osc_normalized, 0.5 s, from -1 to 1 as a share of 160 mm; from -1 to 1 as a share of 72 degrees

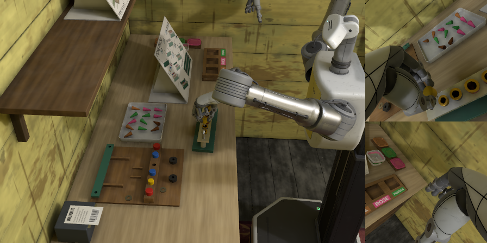R 347 -610 331, 0 0 -100, 42 -91 0, 104, tips 9 -10 133, 25 112 135, 7 113 135, -11 113 131. L 530 -4 137, 1 1 -100, -100 -5 -1, 14, tips 16 -34 134, 25 -64 135, 7 -64 135, -11 -47 60. Base. Camera 447 1370 1189, 10 -78 -61, -99 -12 0

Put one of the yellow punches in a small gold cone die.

[0.001, 0.003, 0.001, 0.000, 0.000, 0.000, -1.00, 0.000, 0.000, 0.000, 0.000, 0.000, 0.000, 0.000, 0.000, 0.000, 0.000, 0.000, 0.000, -0.007, -0.009, -0.094, 0.000, 0.000, 0.000, 0.99, 0.000, 0.000, 0.000, 0.000, 0.000, 0.000, 0.000, 0.000, 0.000, 0.000, 0.000, 0.000, 0.000, 0.000, 0.000]
